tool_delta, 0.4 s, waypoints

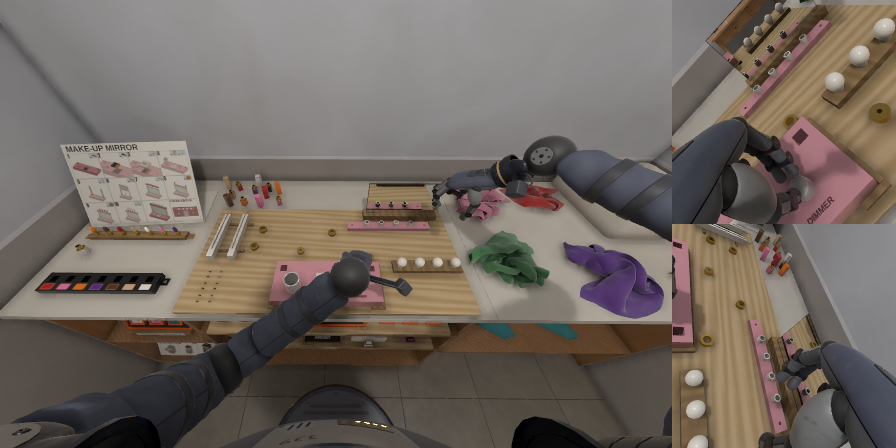R 306 420 429, 0 100 0, -77 0 64, 54, tips 15 13 124, 23 82 126, 6 81 125, -10 41 66, -21 39 59. L 68 565 301, 0 100 0, -26 0 -97, 10, tips 15 -33 124, 24 -58 126, 6 -59 125, -10 -40 66, -21 -39 60. Base. Head 0 48. Camera 1455, 0 74 67, 100 0 0

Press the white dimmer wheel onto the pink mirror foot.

R500500500500500500499t500500500m500500500r500500500l500500500 L501500507500500500490t500492500i500508500m500508500r500500499l500500500
